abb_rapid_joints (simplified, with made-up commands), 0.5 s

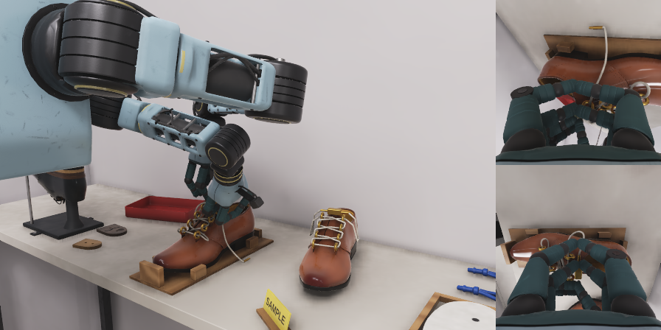R joints 78 19 -88 86 -98 78 -114, 478 9 145, 0 17 -99, 100 1 0, 0, tips 19 -8 130, 19 6 131, -19 7 130, -19 -6 129. L joints 72 -16 -102 63 47 -99 80, 478 -67 108, 45 41 -79, -89 16 -42, 0, tips 19 2 108, 19 -7 112, -19 -6 110, -19 2 107. Torso joints 772. Base. Camera -231 -683 396, 77 61 -18, 62 -79 -2
T_ROB_R: MoveAbsJ [77.6,18.7,-88.0,85.9,-97.9,78.0,-113.8], v10, fine, tool0;
T_ROB_R: g_MoveTo 0.0;
T_ROB_R: Set_thumb [18.6,-7.5,130.2];
T_ROB_R: Set_index [18.6,5.5,130.6];
T_ROB_R: Set_middle [-18.6,7.2,129.8];
T_ROB_R: Set_ring [-18.6,-5.8,128.7];
T_ROB_L: MoveAbsJ [72.4,-16.3,-101.6,63.3,47.0,-99.0,80.0], v10, fine, tool0;
T_ROB_L: g_MoveTo 0.0;
T_ROB_L: Set_thumb [18.6,2.1,107.9];
T_ROB_L: Set_index [18.6,-6.6,111.6];
T_ROB_L: Set_middle [-18.6,-6.3,110.4];
T_ROB_L: Set_ring [-18.6,2.4,106.8];
Set_torso [772.0];
Set_base [0.0,0.0,0.0];

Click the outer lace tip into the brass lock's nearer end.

T_ROB_R: MoveAbsJ [77.4,18.9,-88.1,85.7,-97.9,77.8,-114.0], v10, fine, tool0;
T_ROB_R: g_MoveTo 0.2;
T_ROB_R: Set_thumb [18.6,-6.3,129.7];
T_ROB_R: Set_index [18.6,1.8,129.2];
T_ROB_R: Set_middle [-18.6,5.5,128.9];
T_ROB_R: Set_ring [-18.6,-5.0,128.5];
T_ROB_L: MoveAbsJ [72.4,-15.9,-101.6,63.5,46.9,-98.6,79.9], v10, fine, tool0;
T_ROB_L: g_MoveTo 0.3;
T_ROB_L: Set_thumb [18.6,-9.9,97.3];
T_ROB_L: Set_index [18.6,15.4,88.1];
T_ROB_L: Set_middle [-18.6,14.7,88.9];
T_ROB_L: Set_ring [-18.6,-14.6,90.7];
